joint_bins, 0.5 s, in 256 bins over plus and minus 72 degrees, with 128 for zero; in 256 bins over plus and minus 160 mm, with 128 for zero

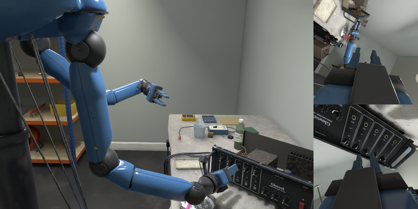R joints 45 -1 78 104 -46 33, 537 -448 863, 100 -1 0, 1 79 -61, 26. L joints 0 36 62 82 -101 24, 606 3 1038, -17 -97 -17, 27 -21 94, 34. Torso joints 673. Base. Camera -277 -909 1393, 65 71 -28, 74 -67 0

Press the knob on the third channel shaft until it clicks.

123 133 123 131 133 125 70 128 128 128 128 128 128 93 128 128 128 128
